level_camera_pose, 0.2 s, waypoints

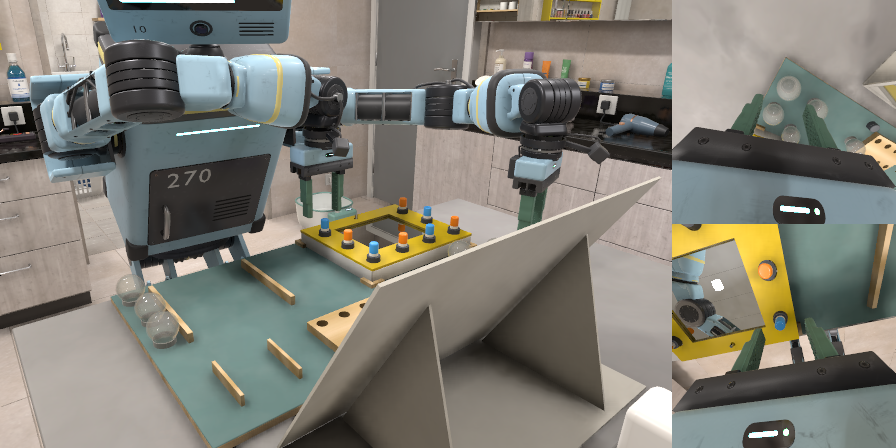R -26 319 899, 0 100 -1, -80 -1 -60, 57. L 336 316 807, 0 100 0, -59 0 -81, 57. Base. Camera 420, 0 37 93, 100 0 0
R493580475500600499420499440057 L584579452500600500441500419057 B500500500

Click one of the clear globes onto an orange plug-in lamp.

R488574467500600500420500439057 L584583449500600500441500419057
